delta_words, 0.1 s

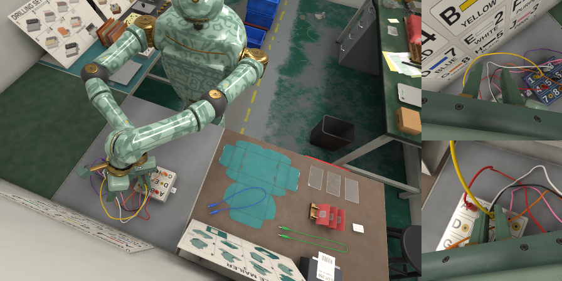R -208 788 183, 13 78 -61, -97 -2 -24, 11. L -273 621 125, -42 82 -39, -38 23 90, 30. Base. Camera 875, 5 89 45, 100 -6 0

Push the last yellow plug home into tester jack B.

R down 12 away 1 tipaway 0 close 10 L down 1 near 1 B500500500
